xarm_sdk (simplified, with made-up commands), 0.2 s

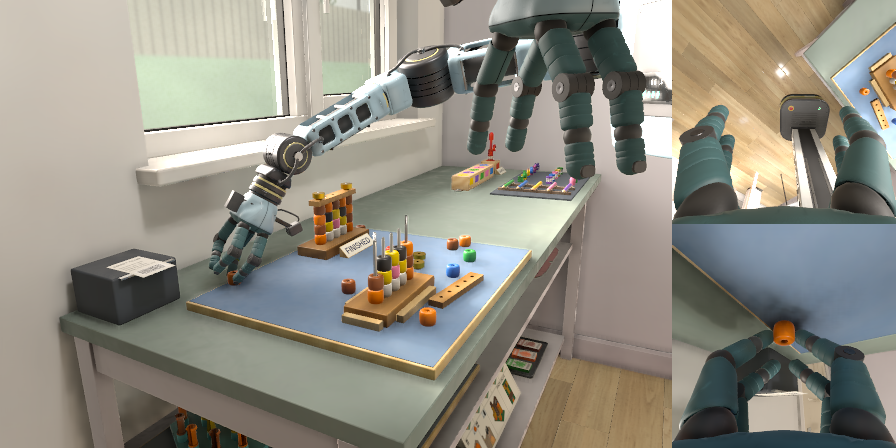R 686 -315 47, 54 14 -83, -26 97 0, 19, tips 19 -17 131, 19 18 131, -19 13 129, -19 -12 130. L 446 185 289, 0 0 -100, 0 -100 0, 112, tips 19 66 131, 19 -66 131, -19 -66 131, -19 66 131. Base. Camera 684 526 337, -21 -94 -26, -97 23 -4
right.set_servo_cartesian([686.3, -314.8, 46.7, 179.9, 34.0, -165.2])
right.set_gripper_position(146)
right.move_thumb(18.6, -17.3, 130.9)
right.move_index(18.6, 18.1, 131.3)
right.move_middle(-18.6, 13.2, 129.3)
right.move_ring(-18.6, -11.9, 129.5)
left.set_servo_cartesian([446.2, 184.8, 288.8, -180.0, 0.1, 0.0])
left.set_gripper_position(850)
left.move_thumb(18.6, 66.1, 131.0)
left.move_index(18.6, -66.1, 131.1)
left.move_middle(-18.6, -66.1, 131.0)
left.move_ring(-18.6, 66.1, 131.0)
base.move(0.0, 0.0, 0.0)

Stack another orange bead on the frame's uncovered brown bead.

right.set_servo_cartesian([672.8, -300.4, 71.7, 180.2, 34.3, -163.0])
right.set_gripper_position(30)
right.move_thumb(18.6, -10.9, 129.3)
right.move_index(18.6, 8.7, 128.6)
right.move_middle(-18.6, 10.3, 128.6)
right.move_ring(-18.6, -8.2, 128.8)
left.set_servo_cartesian([446.0, 184.9, 288.9, -180.0, 0.1, 0.0])
